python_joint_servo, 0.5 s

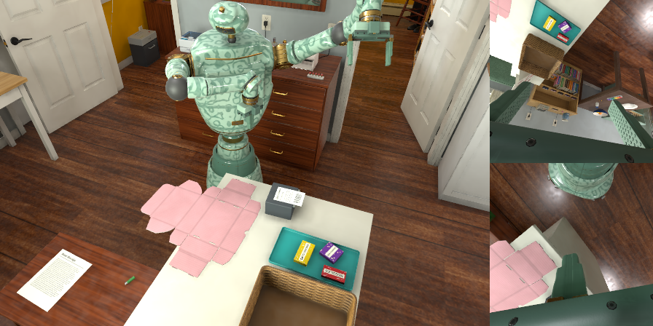R joints 109 9 -95 114 130 -100 104, 332 22 228, 0 -1 -100, -51 86 -1, 0. L joints 137 41 -85 54 134 -112 39, 599 354 606, 62 -17 -77, 26 97 -1, 110. Torso joints 327. Base. Camera 1535 -262 1088, -74 16 -66, 22 98 -1
right.servo_j([1.907, 0.161, -1.656, 1.992, 2.277, -1.741, 1.807])
right.gripper.move(0.000)
left.servo_j([2.390, 0.718, -1.489, 0.951, 2.331, -1.963, 0.686])
left.gripper.move(0.110)
torso.move(0.327)
base.move(0.000, 0.000, 0.000)

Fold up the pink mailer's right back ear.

right.servo_j([1.907, 0.161, -1.655, 1.991, 2.277, -1.741, 1.806])
left.servo_j([2.389, 0.718, -1.489, 0.950, 2.331, -1.963, 0.685])
base.move(0.053, -0.143, 0.159)
